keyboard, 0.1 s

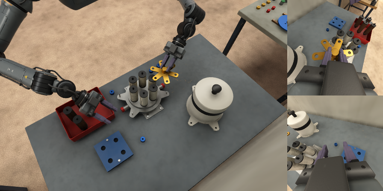R -146 741 307, 78 54 -32, -38 0 -93, 52. L 102 759 570, -47 58 -67, -82 0 57, 25. Base. Camera 994, -1 88 48, 100 1 0

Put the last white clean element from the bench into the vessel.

R> a10 r5 s15 e1 L> a21 r2 s10 e1 x25
